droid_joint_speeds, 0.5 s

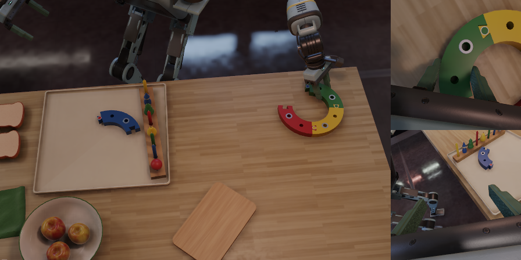R joints 87 48 -24 114 -61 89 -37, 440 -169 243, -11 82 -56, 99 15 2, 110. L joints 128 134 -103 100 -113 63 49, 132 792 19, 10 42 -90, 97 -24 0, 51. Torso joints 305. Base. Camera 1291 867 1464, -48 -25 -84, -43 90 -2

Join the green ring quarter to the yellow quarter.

[0.00, 0.00, 0.00, 0.00, 0.00, 0.00, 0.00, 0.00, 0.00, 0.00, 0.00, 0.00, 0.00, 0.00, 0.00, 0.41, 0.000, 0.000, 0.000, 0.000]
